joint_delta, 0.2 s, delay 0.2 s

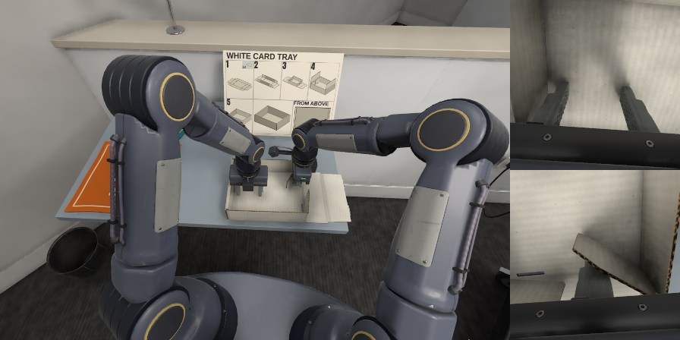R joints -9 54 15 90 -41 52 -49, 495 -45 26, 0 0 -100, 99 13 0, 0. L joints -22 45 -11 107 -20 35 39, 435 104 15, 0 0 -100, 14 -99 0, 60. Torso joints 489. Base. Camera 44 13 694, 58 11 -81, 18 -98 0

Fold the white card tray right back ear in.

R473536505443508526506500 L503508500499499491500500 B500500500
